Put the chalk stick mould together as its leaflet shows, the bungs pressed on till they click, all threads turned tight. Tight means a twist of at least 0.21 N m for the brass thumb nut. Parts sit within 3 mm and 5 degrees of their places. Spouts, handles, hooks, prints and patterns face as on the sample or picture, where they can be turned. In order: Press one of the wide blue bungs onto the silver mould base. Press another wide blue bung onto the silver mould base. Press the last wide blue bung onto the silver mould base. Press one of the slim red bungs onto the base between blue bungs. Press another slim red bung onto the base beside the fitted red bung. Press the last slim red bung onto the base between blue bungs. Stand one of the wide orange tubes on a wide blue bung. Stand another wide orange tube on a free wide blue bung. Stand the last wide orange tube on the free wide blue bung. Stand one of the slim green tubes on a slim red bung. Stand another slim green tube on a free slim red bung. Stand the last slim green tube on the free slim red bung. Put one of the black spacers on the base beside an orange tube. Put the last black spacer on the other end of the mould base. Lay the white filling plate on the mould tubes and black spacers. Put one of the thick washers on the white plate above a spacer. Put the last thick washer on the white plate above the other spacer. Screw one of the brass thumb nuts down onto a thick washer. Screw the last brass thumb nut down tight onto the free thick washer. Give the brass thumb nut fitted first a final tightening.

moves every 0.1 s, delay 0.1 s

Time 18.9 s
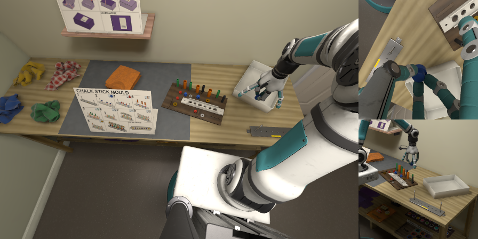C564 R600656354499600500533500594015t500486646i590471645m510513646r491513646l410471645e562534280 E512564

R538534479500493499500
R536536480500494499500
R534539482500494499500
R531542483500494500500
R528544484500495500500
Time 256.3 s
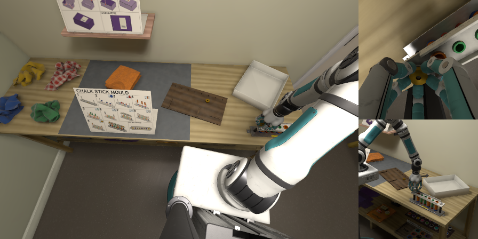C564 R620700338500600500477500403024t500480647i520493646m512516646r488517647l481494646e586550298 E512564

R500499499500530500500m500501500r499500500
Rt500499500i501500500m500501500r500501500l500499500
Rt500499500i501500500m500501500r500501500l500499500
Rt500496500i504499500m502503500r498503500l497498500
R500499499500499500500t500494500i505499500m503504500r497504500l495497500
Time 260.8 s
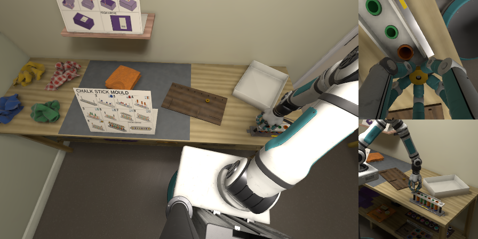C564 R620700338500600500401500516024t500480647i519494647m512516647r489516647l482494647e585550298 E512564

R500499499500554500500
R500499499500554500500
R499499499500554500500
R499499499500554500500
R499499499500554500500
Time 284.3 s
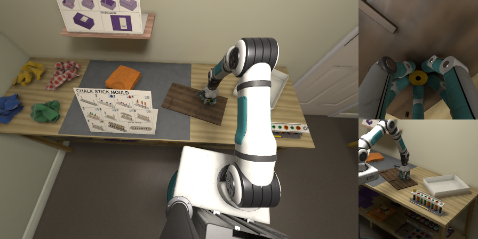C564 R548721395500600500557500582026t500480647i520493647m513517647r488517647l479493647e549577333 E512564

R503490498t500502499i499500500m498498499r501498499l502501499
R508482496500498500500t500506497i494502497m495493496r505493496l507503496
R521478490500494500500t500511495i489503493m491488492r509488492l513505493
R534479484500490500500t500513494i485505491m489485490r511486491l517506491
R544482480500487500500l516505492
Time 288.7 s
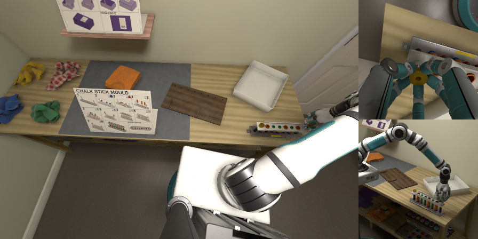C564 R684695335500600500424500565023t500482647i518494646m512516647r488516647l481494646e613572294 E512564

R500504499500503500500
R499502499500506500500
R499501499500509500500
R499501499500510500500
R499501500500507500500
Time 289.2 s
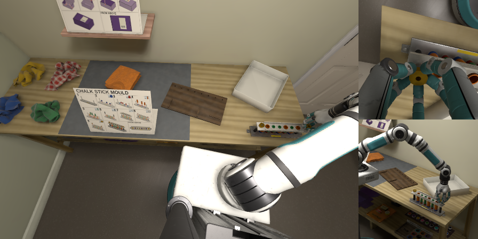C564 R685697335500600500430500571023t500482647i518494646m512516647r488516647l481494646e614573294 E512564

hold
hold
hold
R499500499500507500500
R499502499500513500500
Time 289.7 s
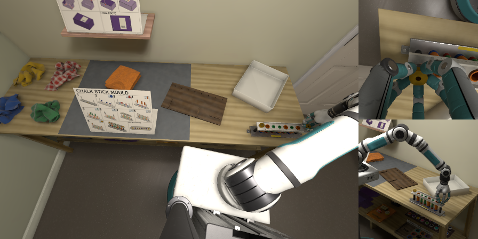C564 R685698335500600500435500576023t500482647i518494646m512516647r488516647l481494646e614574294 E512564

R498503499500512500500
R498502500500512499500
R498500500500526499500
R499499500501543500500
R499499500501551500500
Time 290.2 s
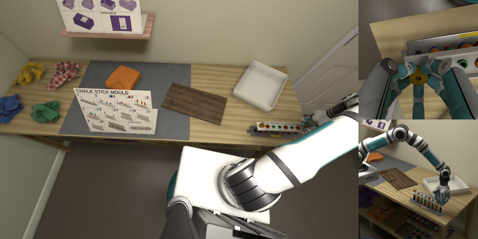C564 R684700335500600500477500597023t500481647i518494646m512516647r489516647l481494646e615574294 E512564

R499499499500553500500
R499499500500553500500i487503493m487489491
R499499500500553500500
R499499499500553500500
R499499499501553500500
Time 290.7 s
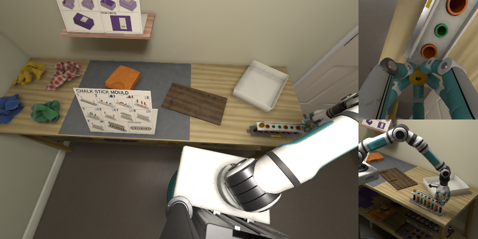C564 R684700335500600500560500580023t500481647i518494646m512516647r489516647l481494646e615574295 E512564

R500499499501553500500
R500499499500553500500
R500499499500553500500
R499499499500553500500i487504493r509485490l515506491
R499499499500553500500
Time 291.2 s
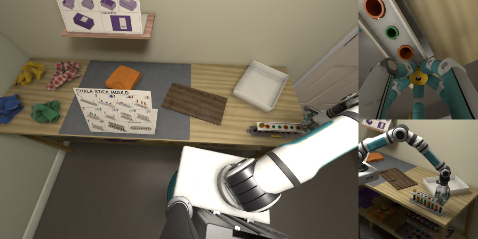C564 R684700335500600500599500485023t500481647i518494646m512516647r489516647l481494646e615574294 E512564

R499499499500553500500
R499499499500553500500
R499499498500553500500
R499499498500553499500
R499498498500553499500
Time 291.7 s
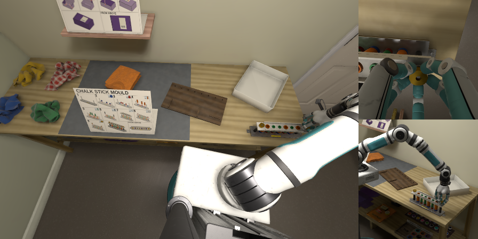C564 R684700335500600500552500414023t500481647i518494646m512516647r488516646l481494646e615574294 E512564

R499498498500553500500
R499499498500553500500
R499499498500553500500t500509496i490502495m490491494r508489494l511505494
R498499498500553500500t500503498i497501498m497497498r503496498l504502498
R498499499500550500500t500499500i501500500m501500500r500501500l500501500
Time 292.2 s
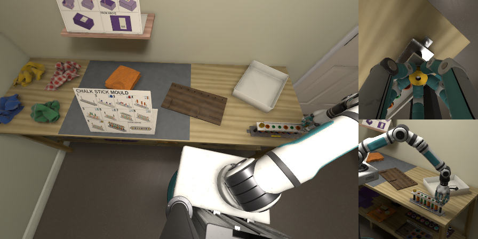C564 R685700335500600500458500409023t500481647i518494646m512516647r488516647l481493646e615574294 E512564

R498499499500533500500m501501500l499500500
R499499499500513500500i501500500r499501500
Rt500499500m500501500
Rt500497499i503499499m501503499r498502499l498499499
Rt500493499i505498500m503506499r496504499l494498499
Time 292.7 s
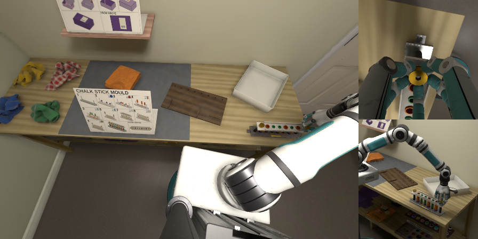C564 R685700335500600500427500432028t500478647i520493646m514518647r487518647l479493647e615574294 E512564

R499498499500486500500m502504499l493498499
R499497499500465500500t500497500i503499501m501502500r498503500l496499500
R499497499500451500500l499500501
R499497500500447500500
R499497500500446499500
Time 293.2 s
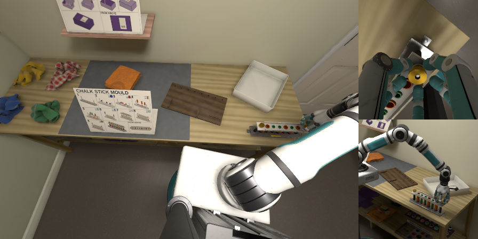C564 R685699335500600500471500404037t500473647i525492647m516521646r484522646l474491646e615574294 E512564

R499498499500446499500
R498499499500446500500
R499499499500446500500
R499499499500446500500
R499499499500447500500
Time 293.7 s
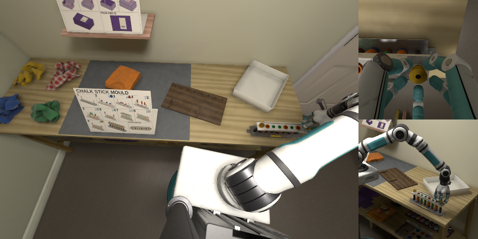C564 R684699335500600500572500430037t500473647i525492647m516521646r484522646l474492647e614574294 E512564

R499498500500447500500
R499498500500446500500
R499498499500446500500
R499499499500446500500
R499499499500446500500
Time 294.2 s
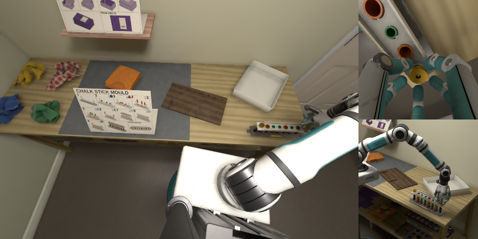C564 R685699335500600500599500512037t500473647i525492647m516521646r484522646l474492647e614574294 E512564

R499499499500446500500
R499499499500447500500
R499499499500447500500
R498499500500446500500
R498498500500446500500
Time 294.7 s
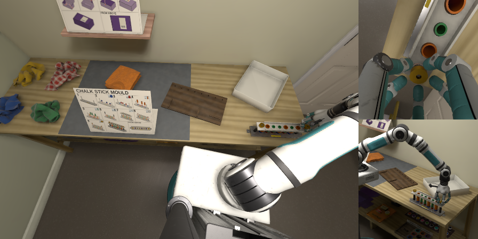C564 R685699335500600500544500590037t500473647i525492647m516521646r484522646l474492647e615574294 E512564

R499498499500446499500
R499498499500446499500
R499499499500446500500
R499499500500446500500
R499499499500446500500
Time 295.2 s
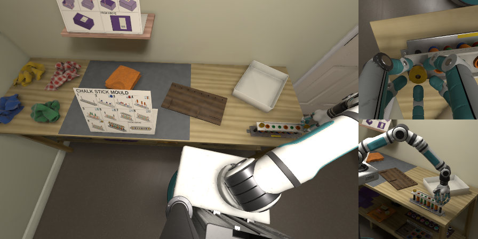C564 R685699335500600500440500580037t500473647i525492647m516521646r484522646l474492647e615574294 E512564

R499499499500446500500
R499499499500447500500
R499500499500447499500t500503500i497501500m499499501r501499501l503501500
R499501500500446499500t500505500i495502500m497497501r502497501l505502500
R499500500500452500500t500505500
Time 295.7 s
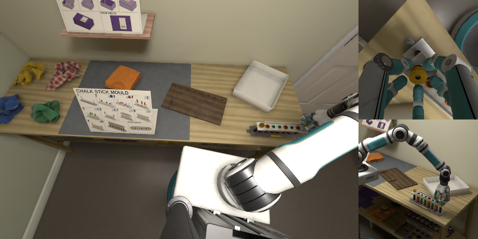C564 R685699335500600500400500494034t500476647i523492647m515521647r485521647l476492647e615574294 E512564

R499499499500472500500t500505500i495502500m496495500r503495500l505502500
Rt500505500i495502500m496495500r504495500l505502500
Rt500505500i494502500m496495500r504495500l505502500
Rt500501500i498501499m499498499r502498499l502500499
R498500499500507500500t500504497i493502496m496494496r504494496l507502496
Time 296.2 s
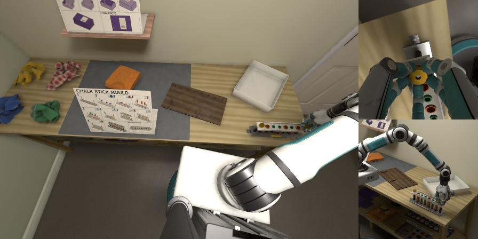C564 R685699335500600500405500470025t500480648i520494648m512517648r487518648l480494648e615574294 E512564

R498500499500527500500t500507495i489503493m493490493r507490493l511503493
R499499499500545500500t500510494i486505492m491489492r508488492l514504492
R499499499500552500500t500509496m492490493r508489493l513504493
R499498499501554500500l513503494
R499498499501554500500r508490494
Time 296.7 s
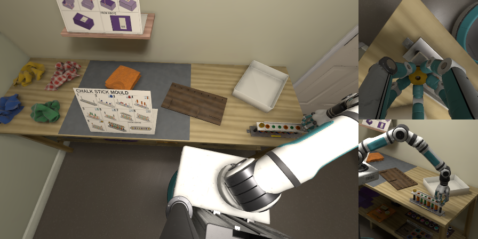C564 R684700335500600500410500543023t500481646i519493647m512515647r488516647l480494647e615574294 E512564

R499498499500554500500
R499498500500554500500
R499498500500554500500
R499498499500554500500
R499499499500554500500
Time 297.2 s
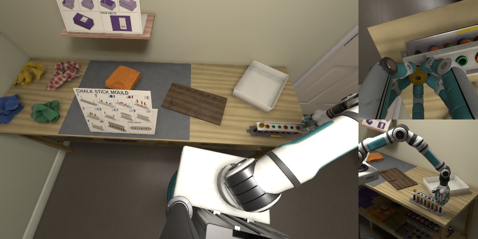C564 R684700335500600500477500597023t500481646i519493647m512515647r488517647l481494647e615574294 E512564

R499499499500554500500i488506493m491490493l513502493
R499498499500554500500
R499498499500554500500
R499498499500554500500
R499499499500554500500
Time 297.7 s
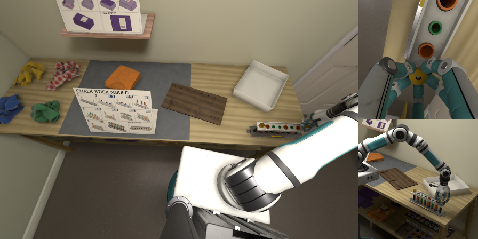C564 R684700335500600500569500572023t500481646i519494647m512516647r488517647l481494646e615574294 E512564

R499499499500554500500l513501494
R499498499501554500500
R499498499500554500500
R499498499500554500500
R499499499500554500500
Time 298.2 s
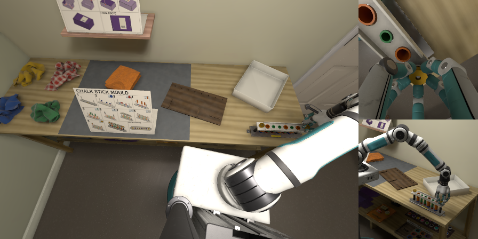C564 R684700335500600500598500481023t500481646i519494647m512516647r488517647l481494647e615574294 E512564

R499498498500554499500
R499498498500554500500
R499499499500553500500
R499499499500554500500m491491494r507489494
R498498499500554500500
